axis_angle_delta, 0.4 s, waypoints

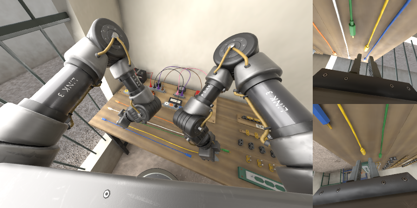R 267 -260 47, -19 -64 -74, 96 -28 0, 21. L 414 240 47, 18 64 -74, -96 27 0, 21. Base. Camera 126 6 577, 62 5 -78, 8 -100 0

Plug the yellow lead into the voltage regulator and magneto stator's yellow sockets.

right position: 0.0 0.0 -3.3; rotation: 0.07 -0.13 0.99 0.8
left position: 0.2 0.0 -3.2; rotation: 0.01 0.01 -1.00 1.0
base: 0.0 0.0 0.0
